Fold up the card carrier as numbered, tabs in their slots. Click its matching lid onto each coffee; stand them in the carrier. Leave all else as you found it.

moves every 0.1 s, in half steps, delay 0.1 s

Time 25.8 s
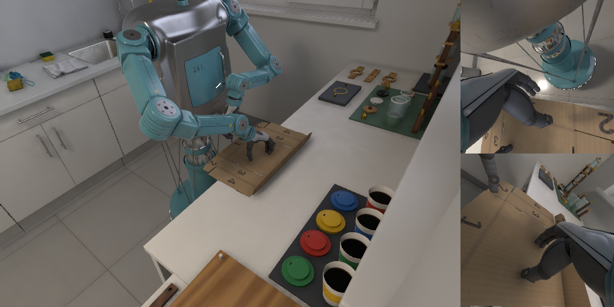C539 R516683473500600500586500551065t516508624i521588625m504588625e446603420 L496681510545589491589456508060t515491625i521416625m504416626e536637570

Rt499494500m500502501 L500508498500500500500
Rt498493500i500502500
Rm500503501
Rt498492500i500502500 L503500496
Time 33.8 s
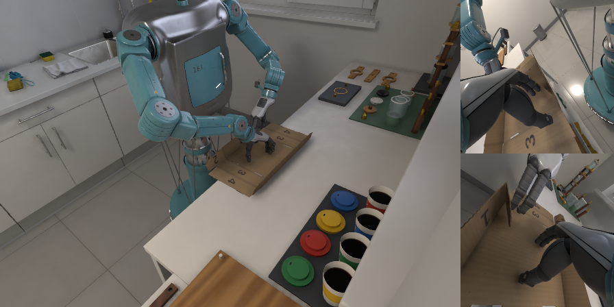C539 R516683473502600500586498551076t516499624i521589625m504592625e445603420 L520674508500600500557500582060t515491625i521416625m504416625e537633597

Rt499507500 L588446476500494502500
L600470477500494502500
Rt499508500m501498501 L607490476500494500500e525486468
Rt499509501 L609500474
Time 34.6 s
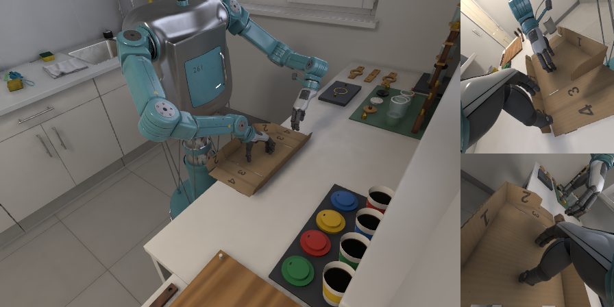C539 R516683473502600500586498551074t516501624i521589625m504592626e445603419 L561664497499600500550501587060t515491625i521416625m504416625e549625583

Rt498512500m500495501 L607514476500494498500
L581536483
L540570493
Rm501494501 L500574510
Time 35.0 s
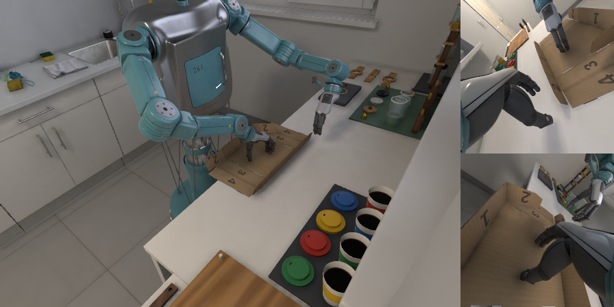C539 R516683473501600500586499551070t515505624i521589625m504591626e445603420 L580669493500600499548501588060t515491625i521416625m504416625e553620571

L474542528500498500500
L463510536500498500500
Rm500494500 L458502539
Rt498505500 L446498534
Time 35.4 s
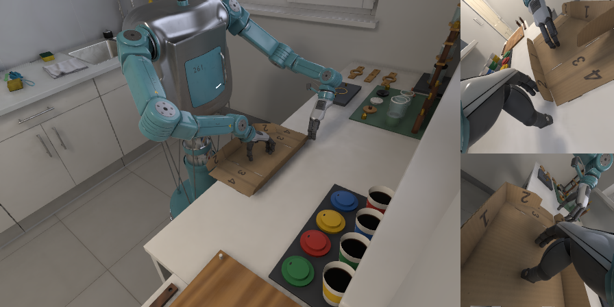C539 R517683473501600500586499551067t515508624i521589625m504591626e445603420 L574677499500600500547500588060t515491625i521415625m504416625e550624576

Rt498504501 L428494525
Rt498503501m501494500 L413492506
Rt499502501m501494500 L410494481i500501500
Rt499501500 L417498457
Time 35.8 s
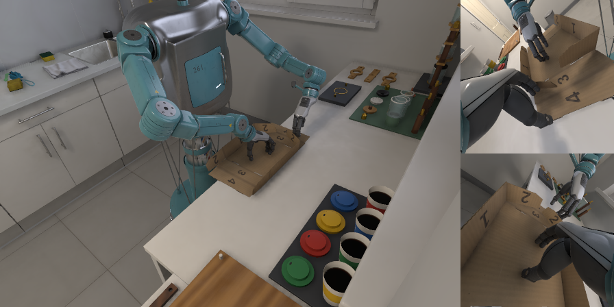C539 R517683473501600500586499551066t515509625i521589625m504589625e445603420 L561676503500600500547500588060t515491625i521415625m504416625e546628587

Rt499500500 L428502441
Rt499499500 L451504429
Rt499498500 L481508421
L501508431
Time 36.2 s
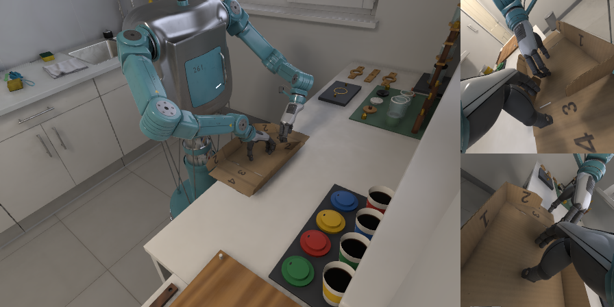C539 R517683473501600500586500551065t515508625i521589625m504588625e445603420 L545676490500600500547500588060t515491625i521416625m504416625e543632581

Rt499497500m500497501 L510504457
Rt499497500 L507492487
Rt499496500m500498501 L500470508
Rt500496500 L496454520
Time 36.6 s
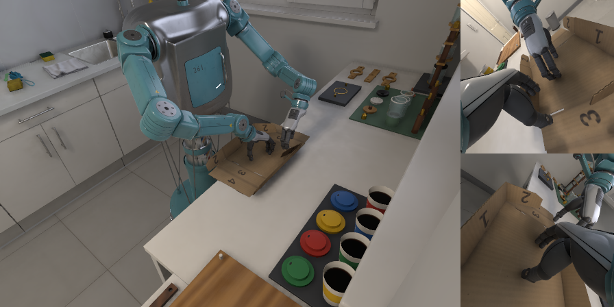C539 R517683473501600500586499551066t515508624i521589625m504587625e445603420 L546675483500600500547500588060t515491625i521416625m504416625e543631571

Rt500495500 L495448526
R489502496t500491500i500503500m500503501e497494495 L472460519500498500500t500505500i500495500m500495500
R489462496t500490500m500504501e493470484 L434478504502494500500
R495426485500498500500t500501500i500499500m500499500 L410506489502488500500
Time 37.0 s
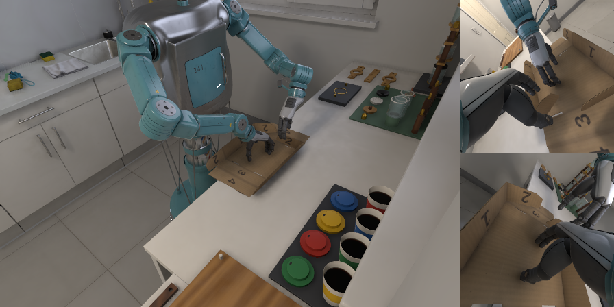C539 R516682473500600500586500551073t515502625i521591625m504590626e445602419 L542666487500600500546500589065t515493625i521414626m504413625e544630576

R499416463500492500500t501518500i500489500m500494499 L410534479500484500500i500498500
R510432439500490498500t500501500i500498500m499500499 L421570477502486502500
R519450420503492494500t500501500i500497500m498508499 L439596480504492503500i505489500
R520466406503494494500t500499500 L457598490i503487499m502502500
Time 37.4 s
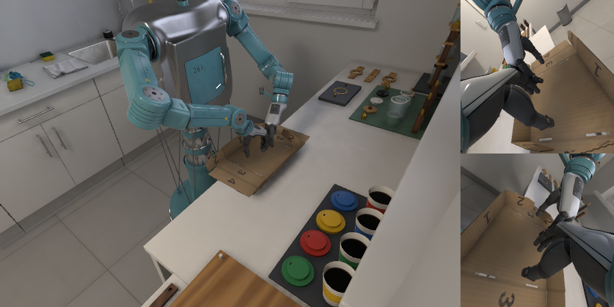C539 R512671463497600499583503556055t515508625i522581626m506576626e442590414 L529672482500600497533503594069t515496625i519417626m500407625e537636576

R527466393m497512499 L466588506508506500500i504491499m506507501
R503492401502498502500m499505500 L494544499i501499500m503502501
R499498400m500501500 L500524502i499503500m501500500
R499500398500496500500m500499500 Li499503500m501500500
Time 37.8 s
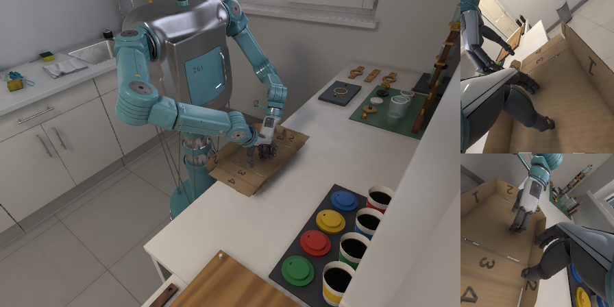C539 R515666442500600500581500558061t515509625i521585625m504586625e437585412 L524683481500600499533501594074t515499624i522408625m504412625e532640575

R499500398500496500500 Lt500489500i499506500m500502500
R498504404500494500500m500499500 Lt501482500i499509500m500504500
R499514408 Lt501481500i499510501
R497536432 Lt500484500i500507500m500503500
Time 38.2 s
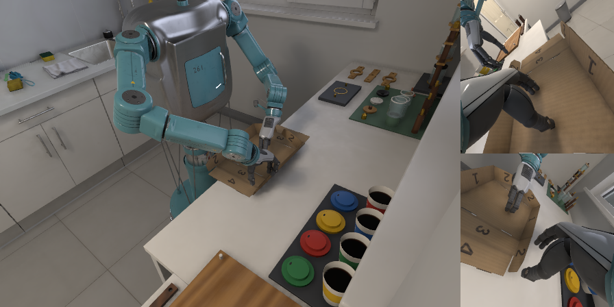C539 R515666424500600500580500560061t515509625i521585625m504585625e432590411 L524683481500600499534501594071t515498624i521411625m504412624e532640574

R496564469498498500500e518534514 Lt500490500i500505500m500500501
R495564495 Lt500495500i500503500m500498500
R498536502 Lt500497500i500501500
Lt500499500m500497500
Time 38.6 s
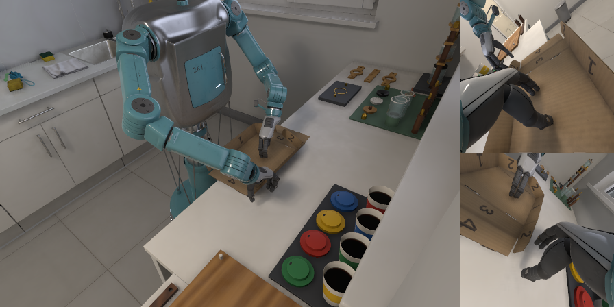C539 R514677416500600500579500561060t515509625i521585625m504584625e435597414 L524683481500600500534500594063t515492624i521413625m504415625e532639574

Lt500500501i500500501m500497501
Li500499501
R495500503 Lt500501500
R464500526
R433500550
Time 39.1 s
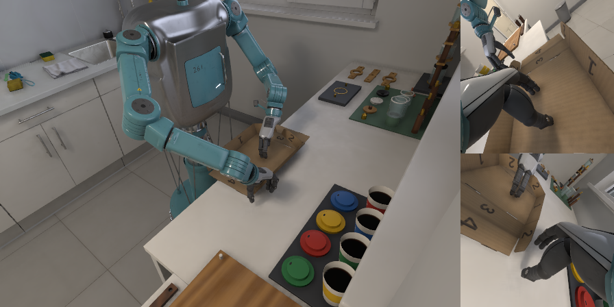C539 R513677416501600499579500561060t515509625i521585625m504584625e435597414 L524683481500600499534501594064t515493625i521414626m504413625e532639574

R433496573e436472482 Li500498499
R457492585e466470487 Lt500501500
R491492590e501476494 Lm500498500
R517494591i500499500e533484500
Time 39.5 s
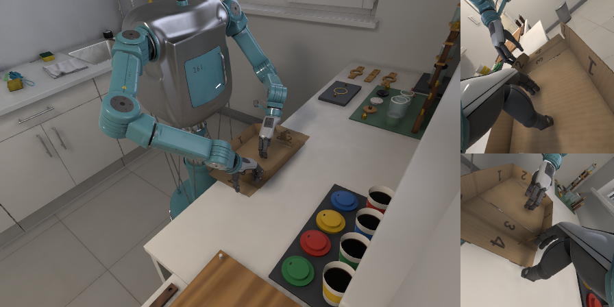C539 R501676430501600499579500561060t515509625i521585625m504584625e423592410 L523683481500600499534501594065t515493624i521413625m504413625e532640574

R538498587e558488505 Lt500501501
R550504577e571496512
R566506549e572508518
R573508520e565518523 Li500499500
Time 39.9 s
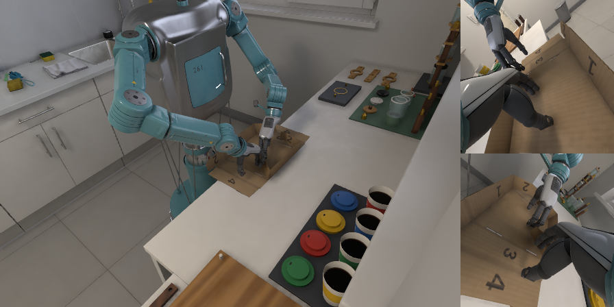C539 R508676448500600499579500561060t515509625i521584625m504584625e433589411 L523683481500600500534500594066t515493624i521412625m504413625e532640574

R557506503502500500500e545516519
R534498494e522508510
R523468486
R525444474
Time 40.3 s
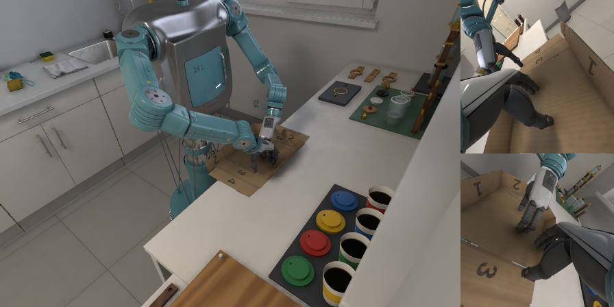C539 R519676450500600500579500562060t515509625i521584625m504584625e443592415 L524683481500600500534500594066t515493625i521412625m504413625e532639574

R550454455
R569488440
R555526456
R524548480
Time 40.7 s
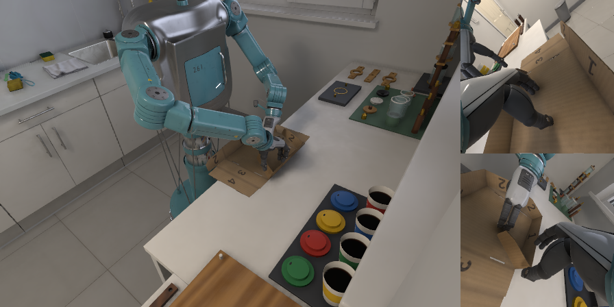C539 R528669442500600500579500562060t515509625i521584625m504584625e446592417 L523683481500600500534500594066t515493625i521412625m504413625e532639574

R486538511e498512502
R464512530e479484484
R473470521
R488444508
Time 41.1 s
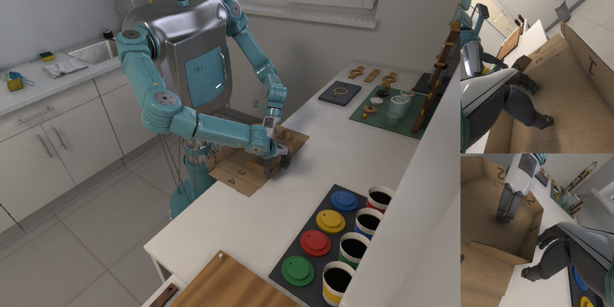C539 R528675442500600500579500562060t515509625i521584625m504584625e447595418 L523683481500600500534500594066t515493625i521411625m504413625e532639574

R469448514500498500500i500501500
R432470534500494502500
R413484540500494502500e441466476
R407490539502494500500e441470480
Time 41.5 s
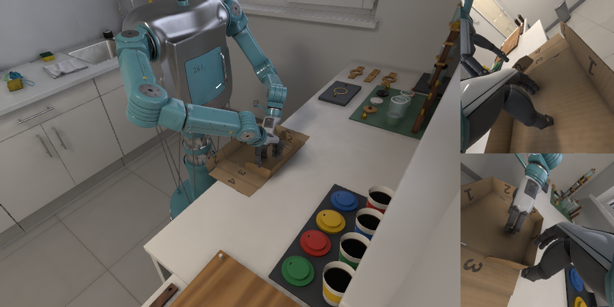C539 R519665447500600499578500563060t515509625i521584625m504584625e440587413 L523683481500600500534500594066t515493625i521411625m504413625e532639574

R404498532502494500500e436478484
R401504528
R401504526500496502500
R402502524502494502500
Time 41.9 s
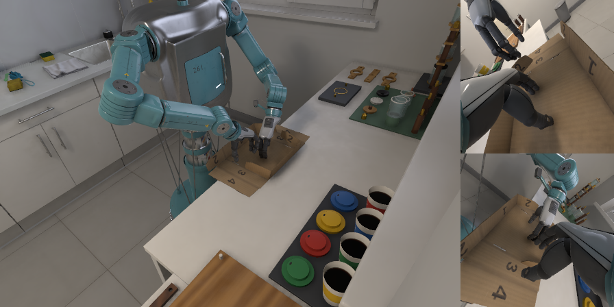C539 R499664454501600499575500566060t515509625i521585625m504584625e426582409 L523683481500600500534500594066t515493625i521411625m504413625e532639574

R402504524
R402504524500496500500
R403504526500494500500
R404506524
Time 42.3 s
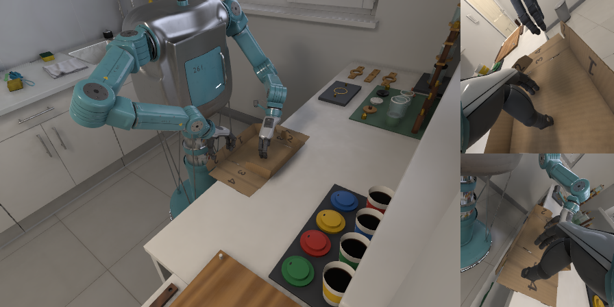C539 R478665459501600500573500568060t515509625i521585625m504584625e407582409 L523683481500600500534500594066t515493625i521411625m504413625e532639574

R406514523502496502500
R417526519500496502500e421512528
R451552509
R489572496
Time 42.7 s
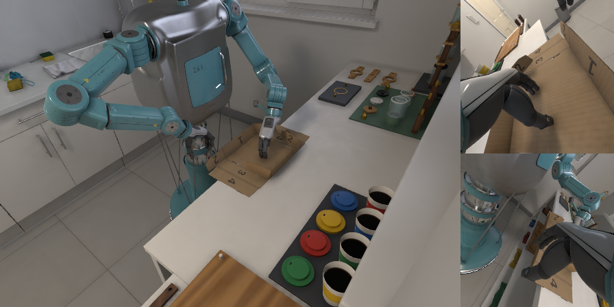C539 R458668464501600500571500570060t515509625i521585625m504584625e389584414 L523683481500600500534500594066t515493625i521411625m504413625e532639574

R520552479
R537520466
R544502460
R548498460
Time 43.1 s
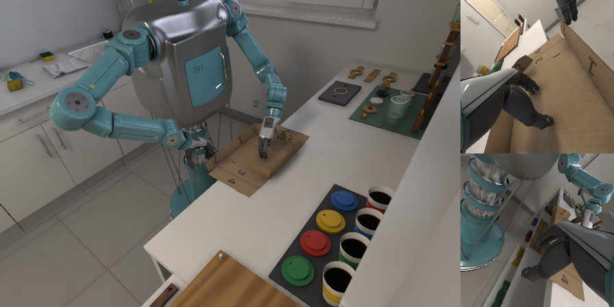C539 R458677461500600500571500571060t515509625i521585625m504584625e394588413 L523683481500600500534500594066t515493625i521411625m504413625e532639574

R567494468e545508490
R585492482
R590492507
R588494527500500500500
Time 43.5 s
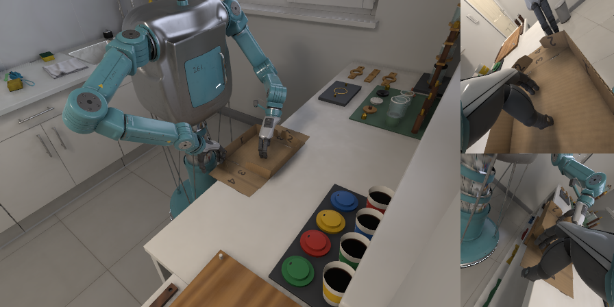C539 R473677454500600500571500571060t515509625i521585625m504584625e404589411 L523683481500600500534500594066t515493625i521411625m504413625e532639574

R577498545
R561502555
R532506565
R504508572
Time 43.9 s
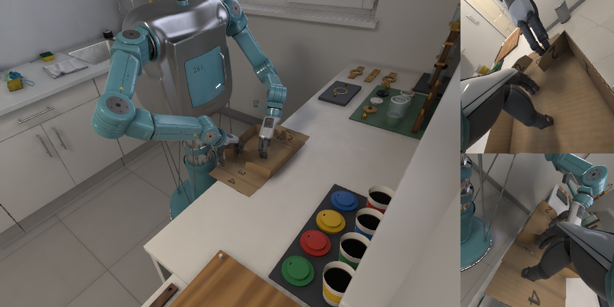C539 R488676461500600500571500571060t515509625i521585625m504584625e421593411 L523683481500600500534500594066t515493625i521411625m504413625e532639574

R493506556i500499500
R495496527502500498500i500497500m500497500
R506462499510496492500t500506499i500492500m500492500e492470490
R514432478517492485500t500510499i500488500m500488500
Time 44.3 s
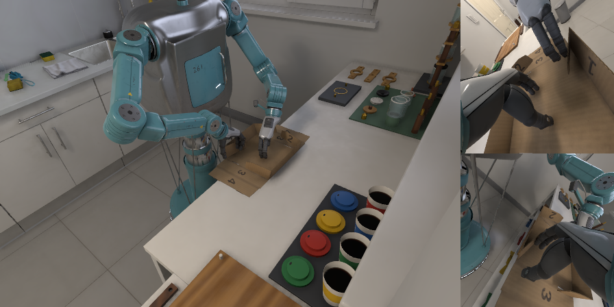C539 R489676474500600500571500571060t515509625i521583625m504584625e424599413 L523683481500600500534500594066t515493625i521411625m504413625e532639574

R499440461520492483500t500511500i500488500m500488500
R477468451520494483500t500511500i500495500m500494500e426470492
R462486444520496483500t500509500i500495500m500495500e397510507
R449496439521496484500t500503499i500495499m500498499e384534522
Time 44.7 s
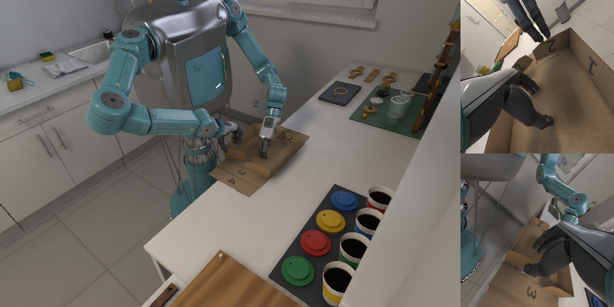C539 R489665467511599513566483573035t515521624i521571625m504571625e415589410 L523683481500600500534500594066t515493625i521411625m504413625e532639574

R439502435522494482500t500499500i500499500m500499500
R433520434523494478500t500501500i500499500
R430540440525496476500t501516497i500490498m500495499
R442560454525498478500t500502500i500499500m500498500
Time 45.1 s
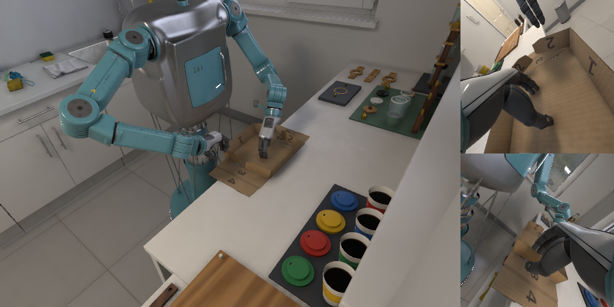C539 R477666455524593529560463571030t515524624i521568625m504569625e393594415 L523683481500600500534500594066t515493625i521411625m504413625e532640574

R459570470522500480500m500500501e493556523
R482574490515500487500e510570524
R499572506507500493500e517570526
R508550510503500496500e514550521
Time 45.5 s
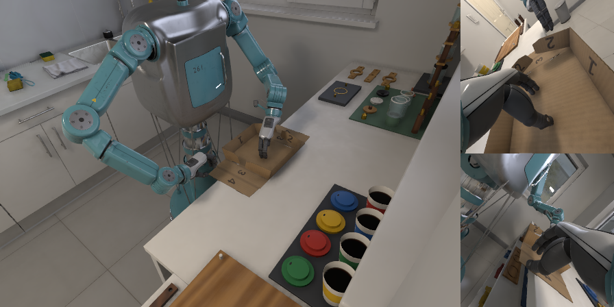C539 R468679448536583543553444564025t515527624i521567625m504567626e390605420 L523683481500600500534500594066t515493625i521411625m504413625e532640574

R505522505
hold
R502500498500500502500
hold
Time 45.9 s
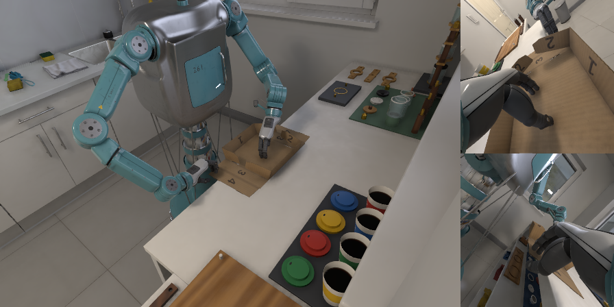C539 R468685450537582544552442563026t515526624i521567625m504568626e392612423 L523683481500600500534500594066t515493625i521411625m504413625e532639574

hold
R510502510
R518502522e500516508
R522498525e498516510
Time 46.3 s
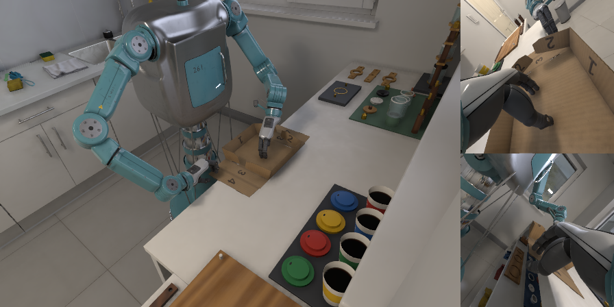C539 R469685450537582544553443563026t515526624i521567625m504568626e392612423 L523683481500600500534500594066t515493625i521411625m504413625e532639574

R517492520e497508507
R512480511e491498502
R507470507e485492501
R509460508493500507500t500501500e483478495
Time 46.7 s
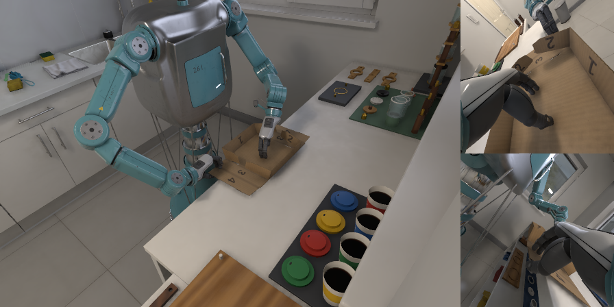C539 R472683455537582544553443563027t515526624i521567625m504568626e391614424 L523683481500600500534500594066t515493625i521411625m504413625e532640574

R514454511485500513500
R523448519478500518500
R530444526473500521500t500502500
R534446533471500523500
